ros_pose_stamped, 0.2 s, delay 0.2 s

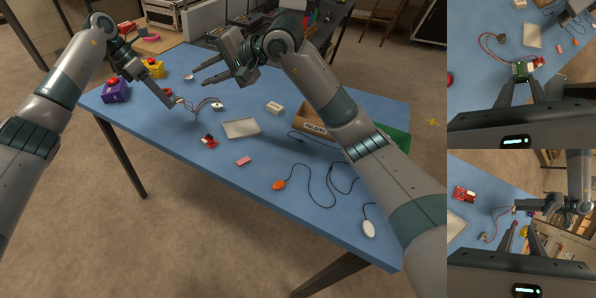R 706 -3 226, 51 67 -55, 24 50 83, 33. L 739 116 117, -10 -52 -85, -89 -33 31, 39. Camera 136 -8 530, 67 -7 -74, -10 -99 0
right_pose: {position: {x: 0.7059, y: -0.0026, z: 0.2257}, orientation: {x: 0.235, y: 0.847, z: 0.442, w: 0.177}}
right_gripper: {position: 0.0330}
left_pose: {position: {x: 0.7394, y: 0.1158, z: 0.1175}, orientation: {x: 0.810, y: -0.517, z: 0.103, w: 0.257}}
left_gripper: {position: 0.0389}

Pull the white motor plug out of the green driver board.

right_pose: {position: {x: 0.7188, y: 0.0138, z: 0.2124}, orientation: {x: 0.236, y: 0.845, z: 0.446, w: 0.176}}
left_pose: {position: {x: 0.7485, y: 0.0946, z: 0.1560}, orientation: {x: 0.854, y: -0.391, z: 0.110, w: 0.326}}
left_gripper: {position: 0.0290}
